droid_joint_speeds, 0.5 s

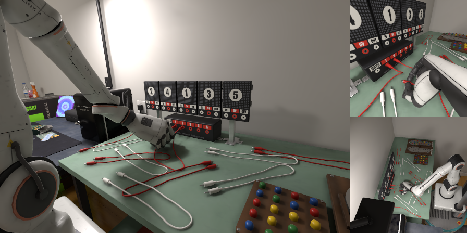R joints -28 0 139 -90 50 157, 564 87 786, 53 20 -83, 35 -94 0, 0, tips 25 53 154, 26 79 156, 9 63 89, -14 60 80, -31 60 72. Torso joints 328. Base. Camera 47 -379 1097, 77 58 -28, 59 -81 -6

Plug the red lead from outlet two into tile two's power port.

[-0.24, 0.02, -0.34, 0.25, 0.52, -0.52, 1.00, -0.001, -0.008, 0.003, -0.002, 0.006, 0.005, 0.000, 0.002, -0.004, -0.002, 0.003, -0.002, 0.000, 0.000, 0.000, 0.000, 0.000, 0.000, 0.000]
